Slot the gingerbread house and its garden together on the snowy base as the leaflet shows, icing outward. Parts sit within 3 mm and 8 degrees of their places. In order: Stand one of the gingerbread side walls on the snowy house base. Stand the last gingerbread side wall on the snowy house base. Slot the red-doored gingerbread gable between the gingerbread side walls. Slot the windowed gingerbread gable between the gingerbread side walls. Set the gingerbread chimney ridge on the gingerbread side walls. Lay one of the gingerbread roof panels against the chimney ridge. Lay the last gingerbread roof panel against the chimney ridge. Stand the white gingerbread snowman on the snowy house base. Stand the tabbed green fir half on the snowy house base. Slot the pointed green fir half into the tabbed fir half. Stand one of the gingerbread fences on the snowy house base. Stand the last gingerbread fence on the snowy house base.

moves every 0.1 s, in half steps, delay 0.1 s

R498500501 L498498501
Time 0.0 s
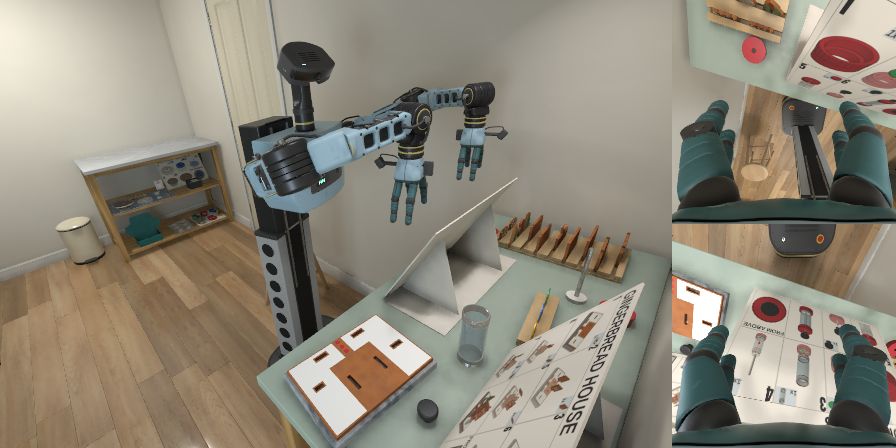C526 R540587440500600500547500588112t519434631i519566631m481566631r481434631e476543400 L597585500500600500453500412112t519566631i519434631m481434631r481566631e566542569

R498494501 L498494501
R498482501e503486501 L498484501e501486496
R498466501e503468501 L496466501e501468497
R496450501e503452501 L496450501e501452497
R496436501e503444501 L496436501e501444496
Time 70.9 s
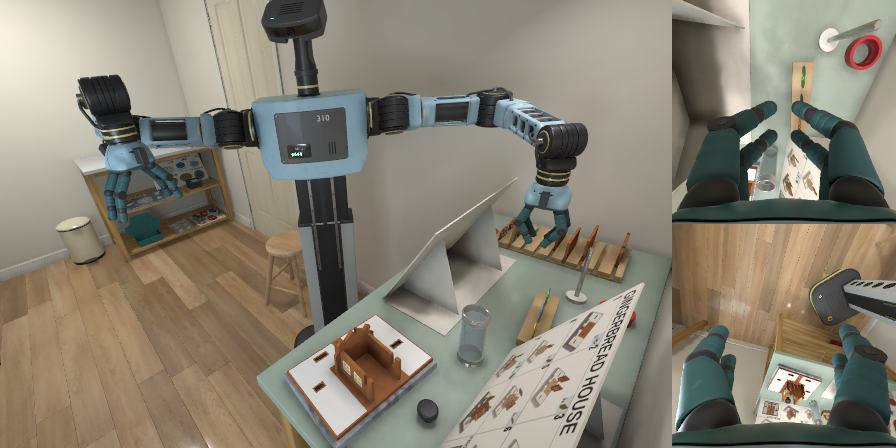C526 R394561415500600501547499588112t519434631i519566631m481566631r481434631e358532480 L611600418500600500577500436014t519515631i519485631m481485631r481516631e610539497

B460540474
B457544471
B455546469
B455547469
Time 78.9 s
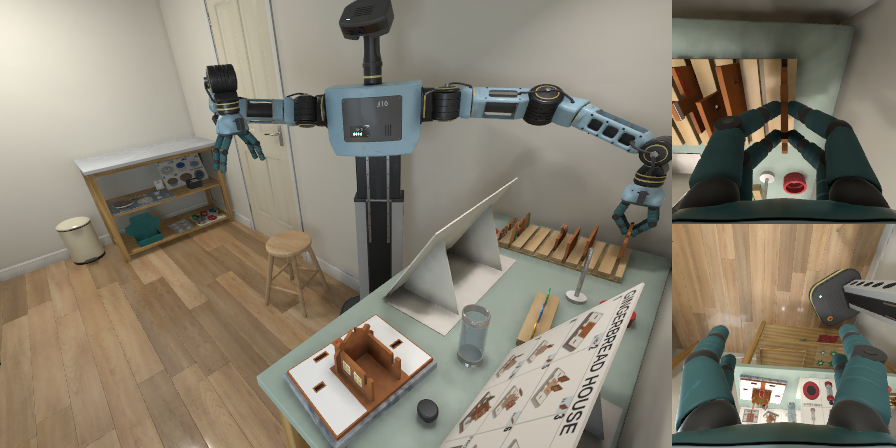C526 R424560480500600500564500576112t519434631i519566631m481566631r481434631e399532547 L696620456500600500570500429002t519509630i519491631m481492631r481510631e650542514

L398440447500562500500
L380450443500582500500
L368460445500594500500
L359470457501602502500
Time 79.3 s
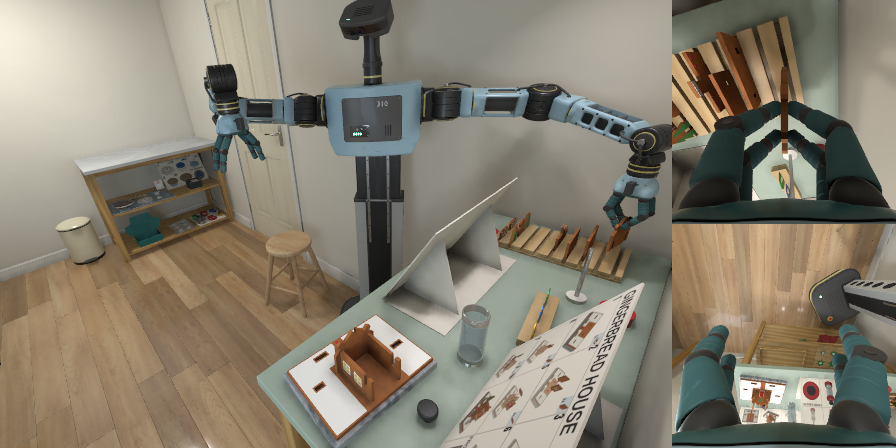C526 R423560480500600500564500576112t519434631i519566631m481566631r481434631e399532547 L680611447501600500540500408002t519509630i519491631m481492631r481510631e651541517

L355476469501608502500
L352480483501610502500
L350480490501608502500
L350480490501604504500
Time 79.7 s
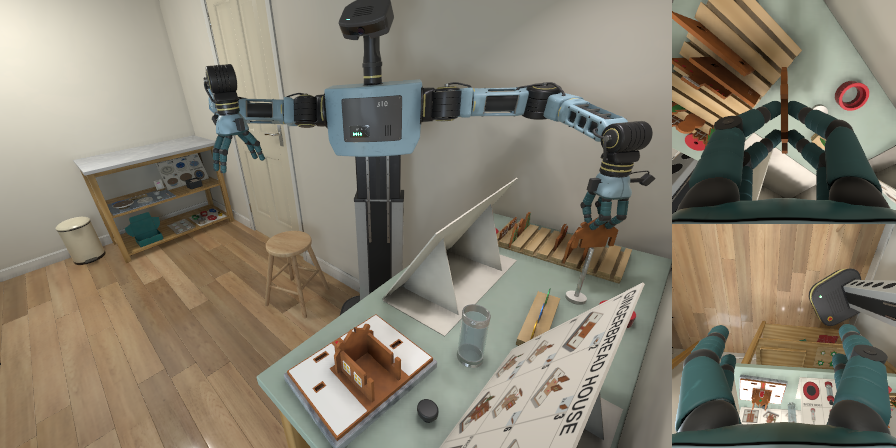C526 R423560480500600500564500576112t519434631i519566631m481566631r481434631e399532547 L656606442501600500480500402002t519509630i519491631m481492631r481510631e651540517

L354478482501598504500
L360478465501586504500
L373476447501572502500
Re502500499 L398480439501548502500e469482418
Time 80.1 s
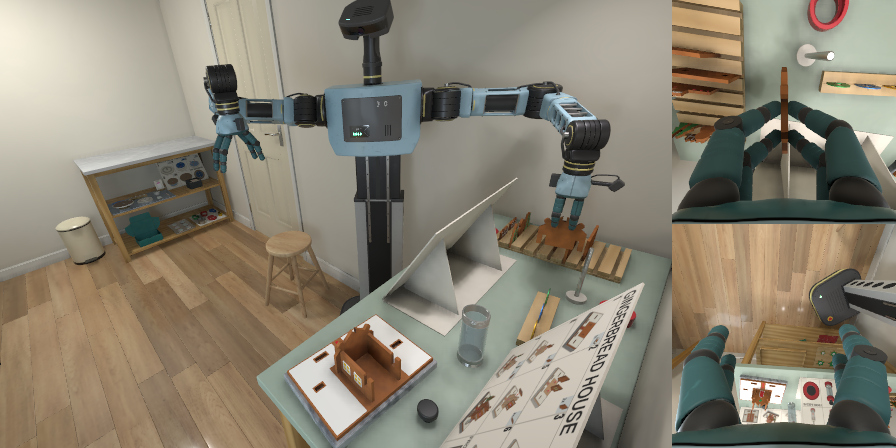C526 R423560480500600500564500576112t519434631i519566631m481566631r481434631e399532547 L632603437501600500432500427002t519509630i519491631m481492631r481510631e649539509

L424484442501526502500
L453488457
L474492475
L488494489
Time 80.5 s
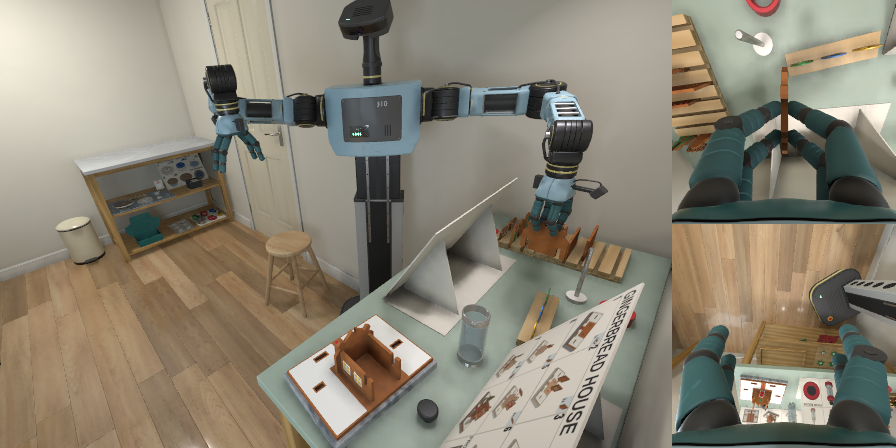C526 R423560480500600500564500576112t519434631i519566631m481566631r481434631e399532547 L620600427500600501421501439002t519509630i519491631m481492631r481510631e644537499

hold
L498498501498500501500
hold
hold
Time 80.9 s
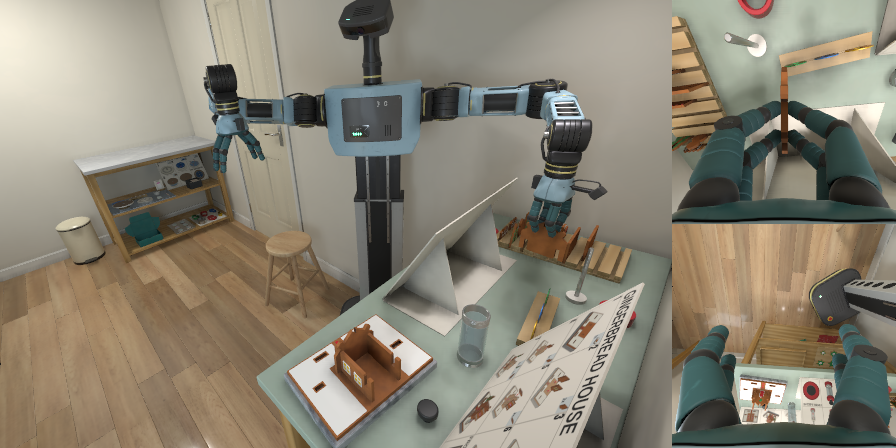C526 R423560480500600500564500576112t519434631i519566631m481566631r481434631e399532547 L619600426500600500421500439002t519509630i519491631m481492631r481510631e644537499

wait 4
L501500504
hold
hold
L501498502
hold
hold
B502498501
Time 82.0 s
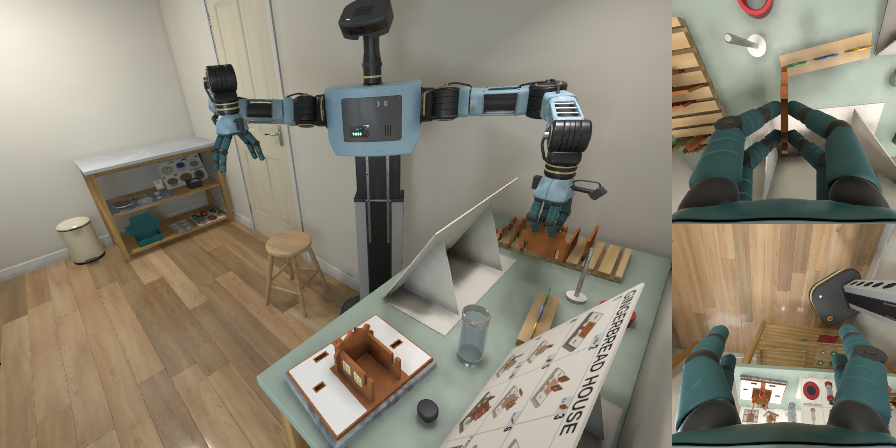C526 R423560480500600500564500576112t519434631i519566631m481566631r481434631e399532547 L619600426500600500421500439002t519509630i519491631m481492631r481510631e644537499

Lt500494498r500487494 B507493506
B514486513
B522479519
B530472524
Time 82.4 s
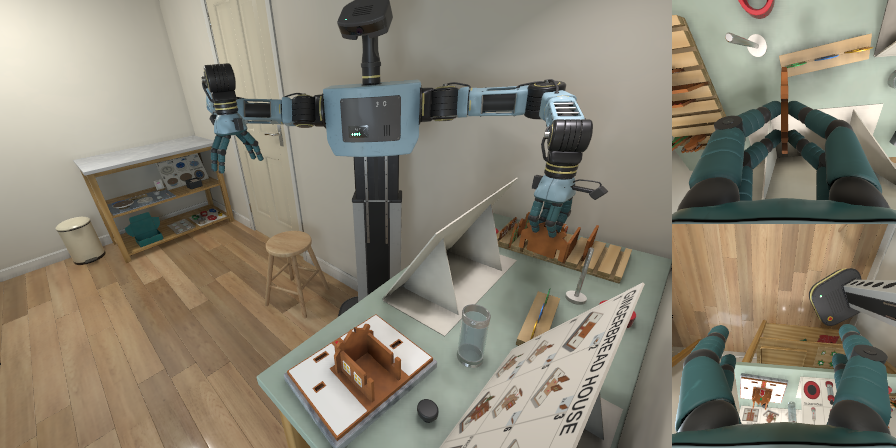C526 R422559474500600500562500578112t519434631i519566631m481566631r481434631e393532538 L619600426499600500423499437002t519510631i519491631m481492631r481510631e640537498

B536467530
B541462534
B545458537
B547456540
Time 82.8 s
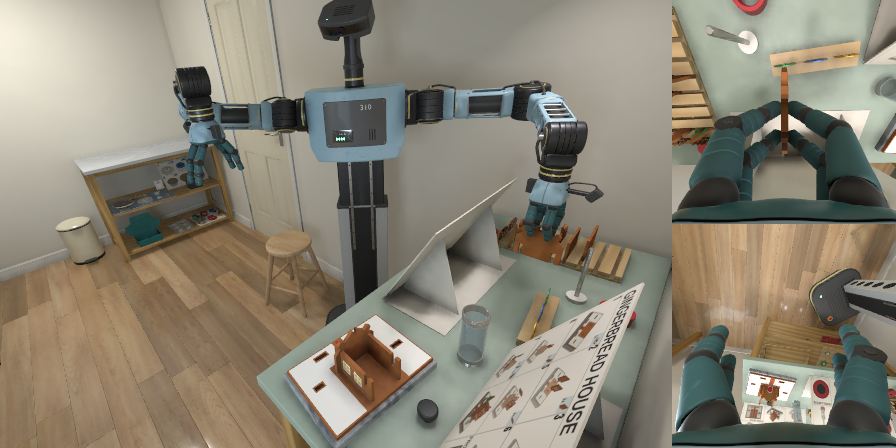C526 R412560450500600500555500584112t519434631i519566631m481566631r481434631e377532510 L612600421500600500429500430002t519510631i519491631m481492631r481510631e626537495

B549455542
B550455541
B549456540
B546458538
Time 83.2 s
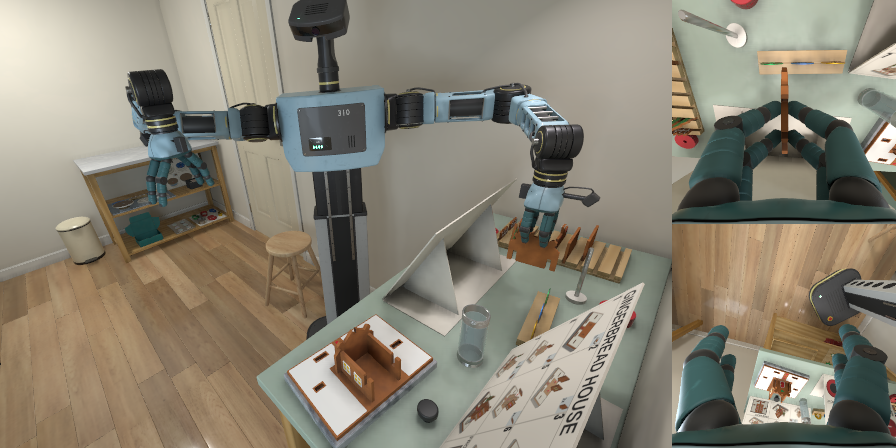C526 R403560418500600500544500590112t519434631i519566631m481566631r481434631e362532473 L606600414500600500438500421002t519510631i519491631m481492631r481510631e611537489

B542461536
B537465532
B531471527
B524477521
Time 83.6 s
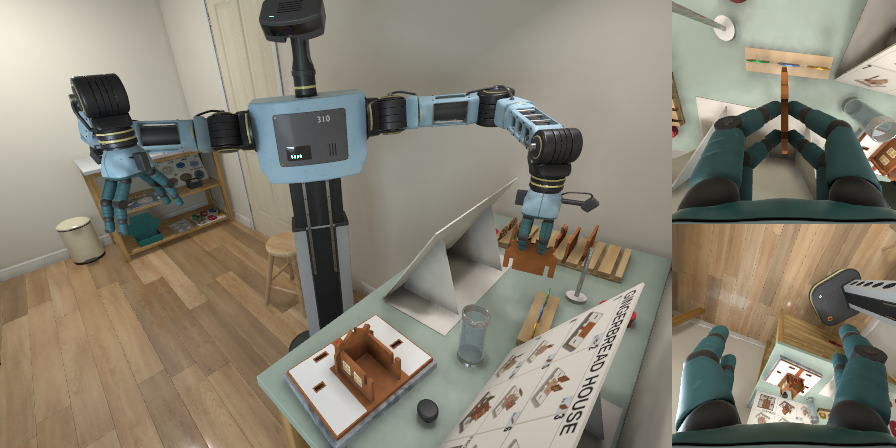C526 R399560391500600500534500594112t519434631i519566631m481566631r481434631e353532444 L602600408500600500447500415002t519510631i519491631m481492631r481510631e600537484

B517484514
B510491508
hold
hold
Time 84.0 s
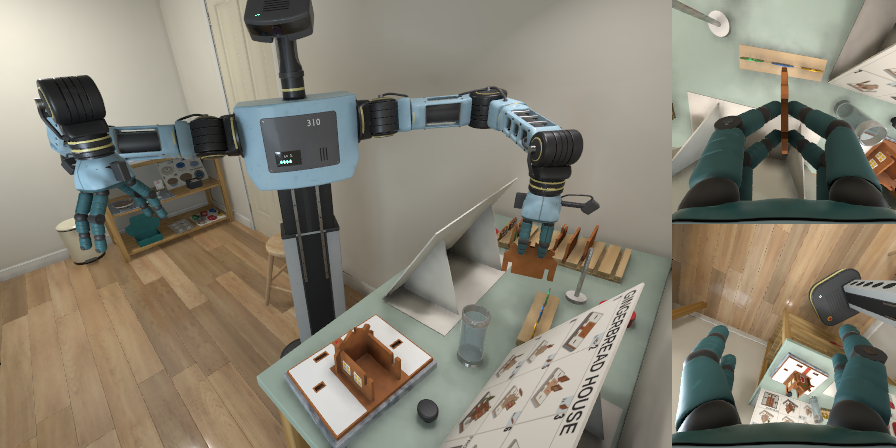C526 R399560381500600500531500595112t519434631i519566631m481566631r481434631e351532435 L601600405500600500450500413002t519510631i519491631m481492631r481510631e597537483

hold
hold
hold
hold
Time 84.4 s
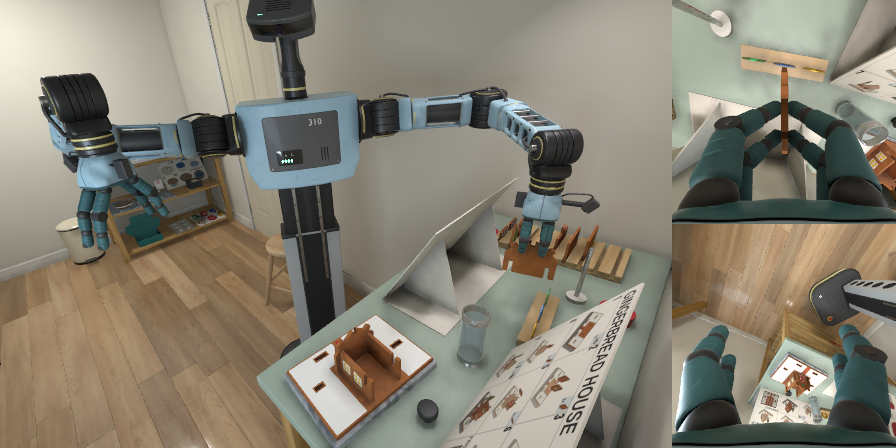C526 R400560382500600500531500595112t519434631i519566631m481566631r481434631e351532435 L601600406500600500450500413002t519510631i519491631m481492631r481510631e597537482

hold
hold
hold
L491496499
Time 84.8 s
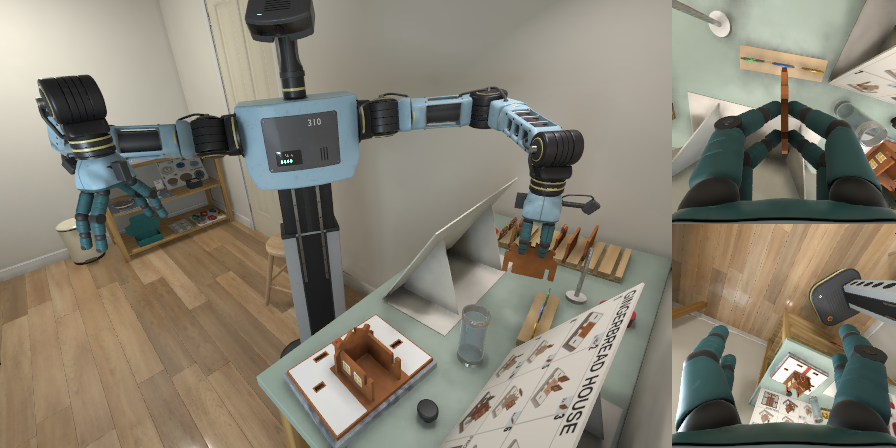C526 R399560381500600500531500595112t519434631i519566631m481566631r481434631e351532435 L601600406500600500450500414002t519510631i519491631m481492631r481510631e597537482

L480492490500504500500
L452484472500518500500
L423476457500534500500
L397470443500554500500
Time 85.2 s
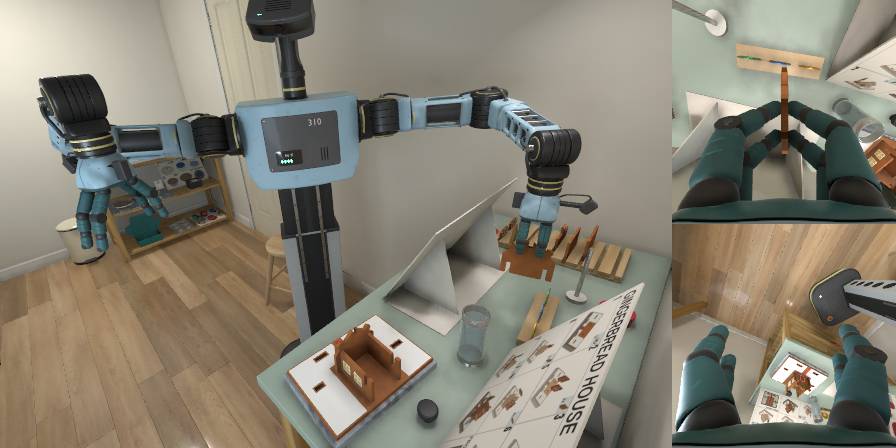C526 R400560381500600500531500595112t519434631i519566631m481566631r481434631e351532435 L597599403500600500445500416002t519510631i519491631m481492631r481510631e596536478

L379468435500570500500
L370470427500586500500
L365474425500596500500e461480401
L365480425501604502500e451480397
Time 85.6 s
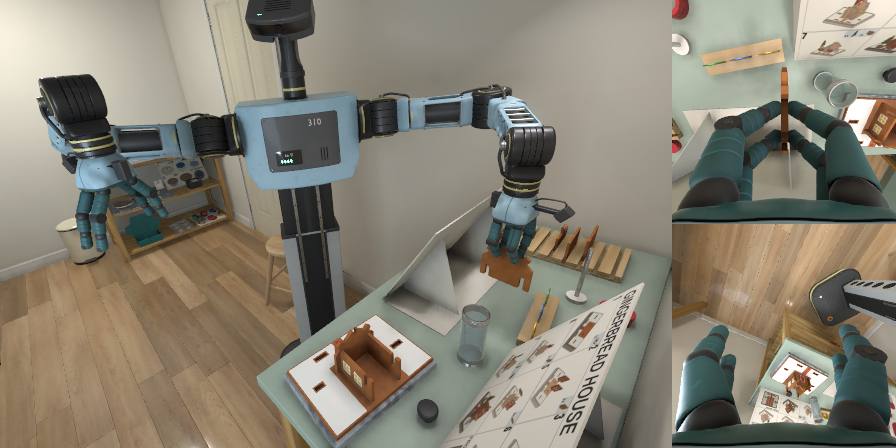C526 R399560381500600500531500595112t519434631i519566631m481566631r481434631e351532435 L577594391500600500416501446002t519510631i519491631m481492631r481510631e592533464

L365486425501608502500
L364492427499610503500
L364498427499610503500
L363506430498608501500
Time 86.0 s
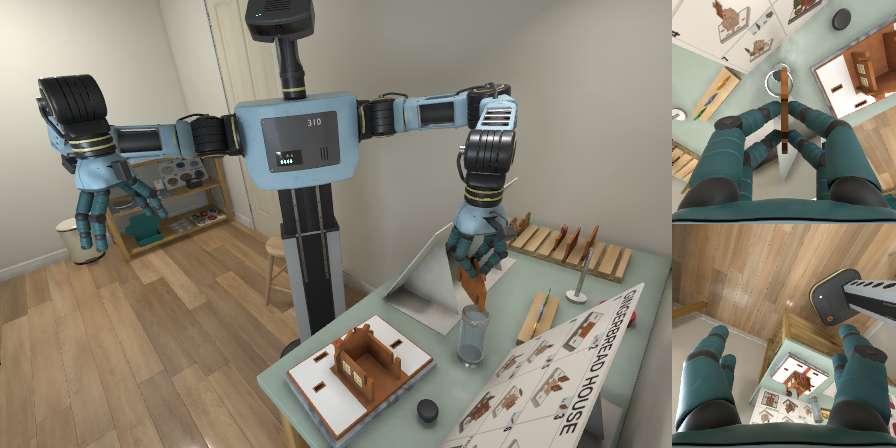C526 R399560381500600500531500595112t519434631i519566631m481566631r481434631e351532435 L554592378500600501400500506002t519510631i519491631m481492631r481510631e582531446

L363514432498602501500
L367524435498592501500
L374532439498580501500
L388538447498564501500
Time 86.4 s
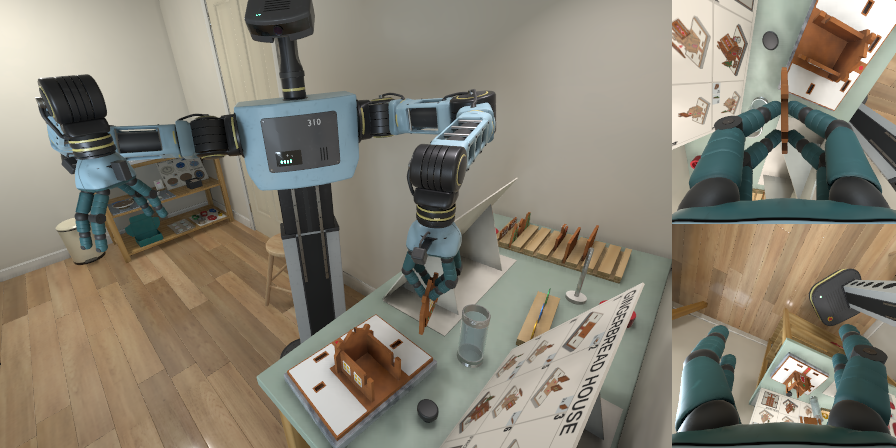C526 R399560381500600500531500595112t519434631i519566631m481566631r481434631e351532435 L531594366501600502420500559002t519510631i519491631m481492631r481510631e565534431

L406544455498548501500
L426550465498528501500
L446552474
L469550485
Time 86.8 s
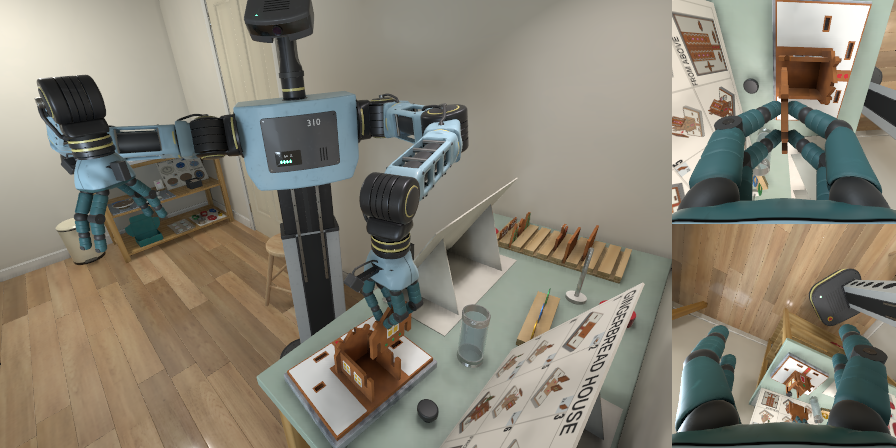C526 R399560381500600500531500595112t519434631i519566631m481566631r481434631e351532435 L515602358501600502438499579002t519510631i519491631m481492631r481510631e550539424

L487544492
L497532497
L501520502498500501500
hold
